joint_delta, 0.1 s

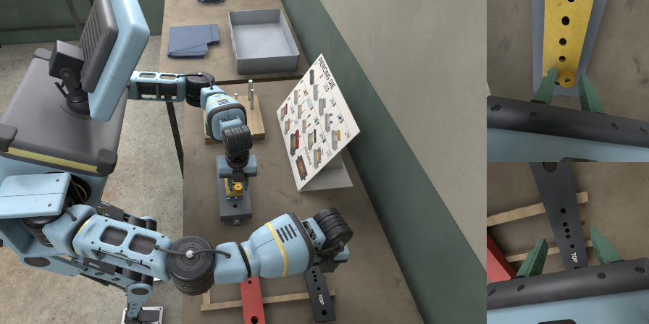R joints 116 30 -86 45 87 -90 -74, 677 -338 888, 0 0 -100, 100 0 0, 66. L joints 111 3 -80 82 81 -98 164, 495 -48 901, 0 0 -100, 100 -6 0, 35. Torso joints 382. Base. Camera 446 -709 1757, 7 66 -75, 99 -11 -1

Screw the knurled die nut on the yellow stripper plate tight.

R499500500499500500500500 L503500495500504504437500
